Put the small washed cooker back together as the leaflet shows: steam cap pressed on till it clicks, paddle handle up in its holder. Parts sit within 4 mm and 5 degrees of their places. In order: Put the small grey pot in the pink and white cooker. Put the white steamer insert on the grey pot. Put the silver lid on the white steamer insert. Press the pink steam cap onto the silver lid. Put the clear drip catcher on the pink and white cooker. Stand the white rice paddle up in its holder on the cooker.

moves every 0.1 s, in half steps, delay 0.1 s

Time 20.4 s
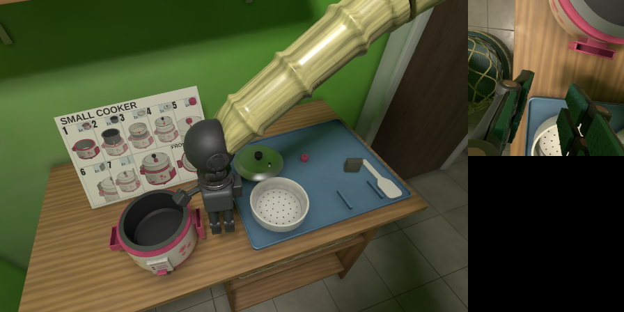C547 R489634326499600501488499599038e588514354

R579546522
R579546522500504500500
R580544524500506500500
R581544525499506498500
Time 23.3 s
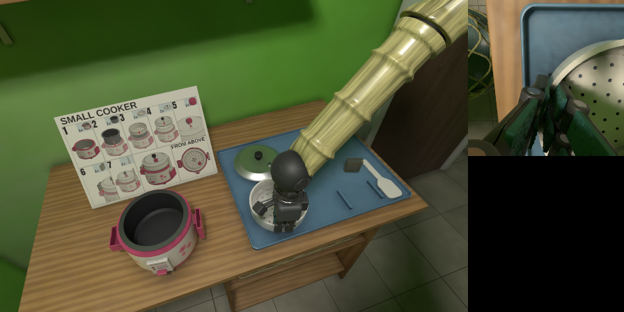C547 R523664336500600500496500600006e605522363

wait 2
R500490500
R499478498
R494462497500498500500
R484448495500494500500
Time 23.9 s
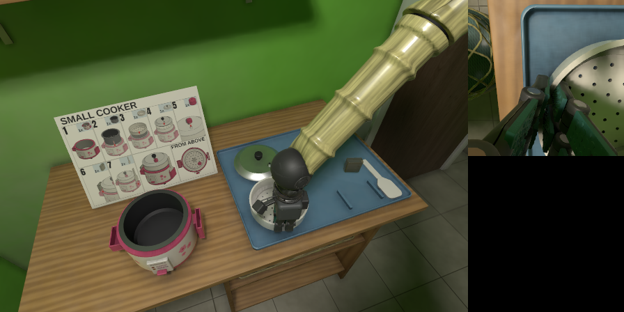C547 R523660336500600500496500600006e607521362

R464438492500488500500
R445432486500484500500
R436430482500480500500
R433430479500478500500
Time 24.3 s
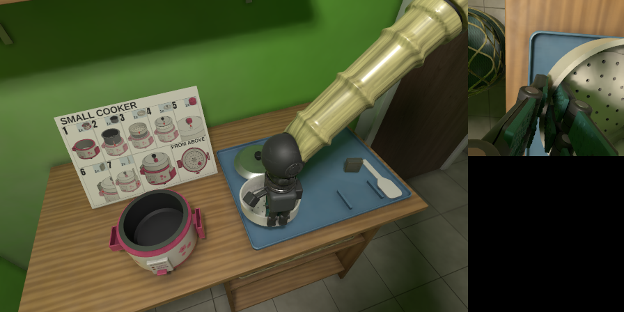C547 R514646333500600500486500599007e606517359

R433430481500478500500
R432432482500476500500
R429438481500476500500e459490486
R428448479500478500500
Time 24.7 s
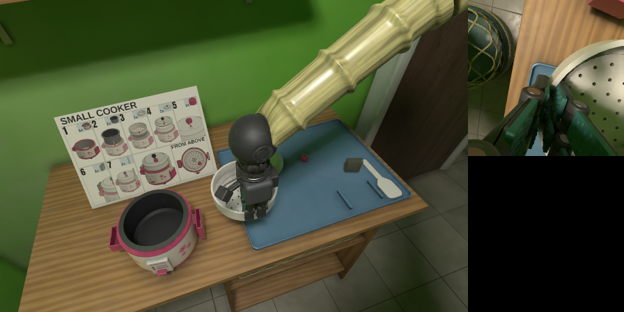C547 R499631329500600500469500595006e599515357

R425460478501478502500
R423472477501478502500
R421484478501478502500
R418494477500480500500
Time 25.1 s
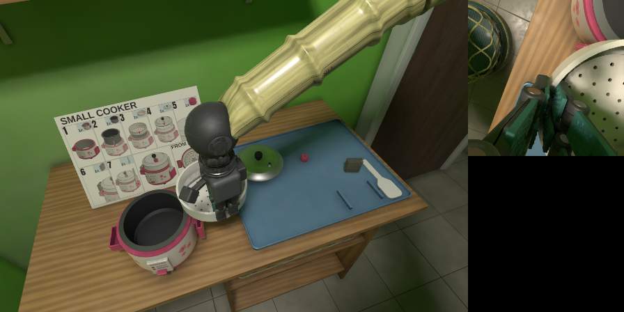C547 R482623324500600500453500589006e585516355

R417506476501480502500
R416514474501480502500
R419516475501480502500e421524487
R425516478501482502500e430522487
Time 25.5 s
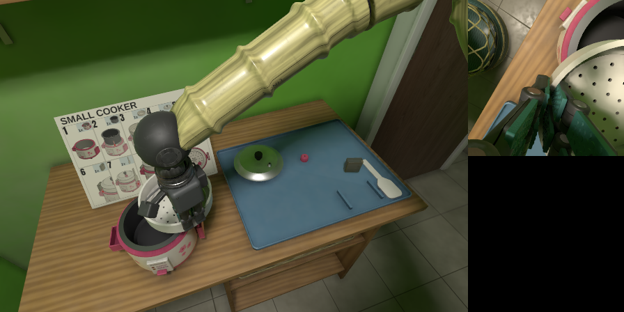C547 R464625319501600501440500580006e567521353

R444512484499486503500e450518490
R467508493499492503500e472512494
R487504498e488506499
R497500499e497502499
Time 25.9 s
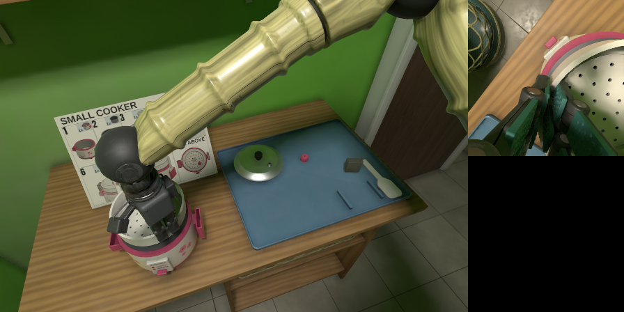C547 R453627316500600500433500574006e559524352

hold
hold
R502500499
R502502499502500499500
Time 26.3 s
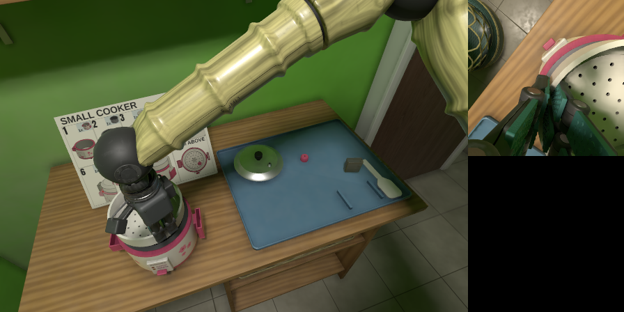C547 R453627316500600500433500574006e560524352

R503504501
R503506501502500499500
R503510501502500499500
R501512502502498499500
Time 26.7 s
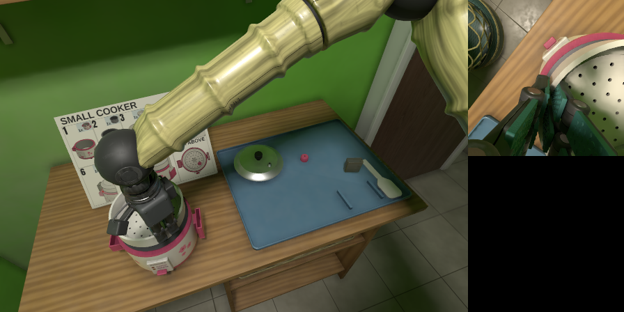C547 R454628316500600501433499574006e559524351

R500514500
R500514500
R502512499
R500508500
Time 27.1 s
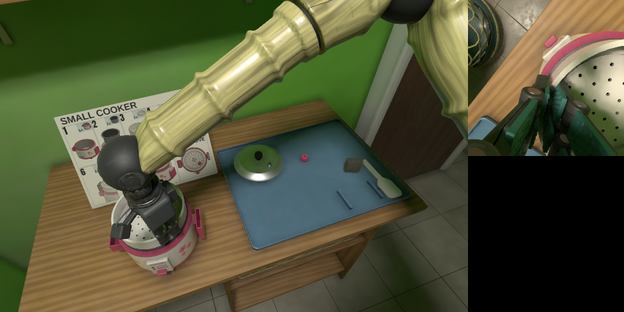C547 R454631316501600502433499574006e558526352

R500504500
hold
hold
R500502500500500500522
